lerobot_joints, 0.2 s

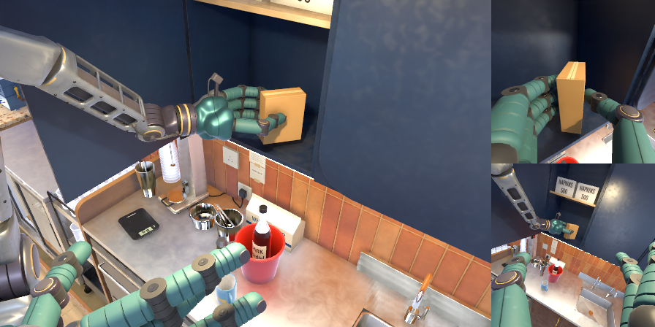R joints 4 -33 -4 144 73 62 -40, 390 -28 237, 45 89 -7, 86 -41 30, 202, tips 0 -119 232, 37 164 207, 0 116 235, -37 165 206. L joints 107 -19 62 132 143 47 -63, 672 575 121, 95 29 -12, 29 -96 0, 45, tips 0 38 231, 37 -36 234, 0 -36 234, -37 -37 234. Torso joints 439. Camera 498 -365 636, 9 80 -59, 99 -11 0
{"right_j1.pos": 4.0, "right_j2.pos": -33.0, "right_j3.pos": -3.7, "right_j4.pos": 143.7, "right_j5.pos": 73.4, "right_j6.pos": 62.2, "right_j7.pos": -39.8, "right_grip.pos": 100, "right_thumb_x.pos": 0.0, "right_thumb_y.pos": -119.3, "right_thumb_z.pos": 232.0, "right_index_x.pos": 36.8, "right_index_y.pos": 164.1, "right_index_z.pos": 206.6, "right_middle_x.pos": 0.0, "right_middle_y.pos": 116.4, "right_middle_z.pos": 234.7, "right_ring_x.pos": -36.8, "right_ring_y.pos": 164.5, "right_ring_z.pos": 206.3, "left_j1.pos": 106.7, "left_j2.pos": -19.4, "left_j3.pos": 62.5, "left_j4.pos": 132.0, "left_j5.pos": 142.5, "left_j6.pos": 47.2, "left_j7.pos": -62.6, "left_grip.pos": 22, "left_thumb_x.pos": 0.0, "left_thumb_y.pos": 37.6, "left_thumb_z.pos": 230.8, "left_index_x.pos": 36.8, "left_index_y.pos": -35.8, "left_index_z.pos": 234.0, "left_middle_x.pos": 0.0, "left_middle_y.pos": -36.1, "left_middle_z.pos": 234.1, "left_ring_x.pos": -36.8, "left_ring_y.pos": -36.6, "left_ring_z.pos": 233.8, "t1.pos": 439.3}

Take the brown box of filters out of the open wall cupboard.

{"right_j1.pos": 4.0, "right_j2.pos": -33.1, "right_j3.pos": -3.7, "right_j4.pos": 143.8, "right_j5.pos": 73.5, "right_j6.pos": 62.1, "right_j7.pos": -39.9, "right_grip.pos": 100, "right_thumb_x.pos": 0.0, "right_thumb_y.pos": -119.0, "right_thumb_z.pos": 232.1, "right_index_x.pos": 36.9, "right_index_y.pos": 164.2, "right_index_z.pos": 206.5, "right_middle_x.pos": 0.0, "right_middle_y.pos": 116.3, "right_middle_z.pos": 234.7, "right_ring_x.pos": -36.9, "right_ring_y.pos": 163.7, "right_ring_z.pos": 206.0, "left_j1.pos": 107.4, "left_j2.pos": -19.1, "left_j3.pos": 63.4, "left_j4.pos": 132.1, "left_j5.pos": 143.6, "left_j6.pos": 47.8, "left_j7.pos": -63.7, "left_grip.pos": 15, "left_thumb_x.pos": 0.0, "left_thumb_y.pos": 27.1, "left_thumb_z.pos": 228.0, "left_index_x.pos": 36.9, "left_index_y.pos": -30.8, "left_index_z.pos": 232.1, "left_middle_x.pos": 0.0, "left_middle_y.pos": -30.1, "left_middle_z.pos": 232.2, "left_ring_x.pos": -36.9, "left_ring_y.pos": -30.4, "left_ring_z.pos": 232.4, "t1.pos": 439.2}
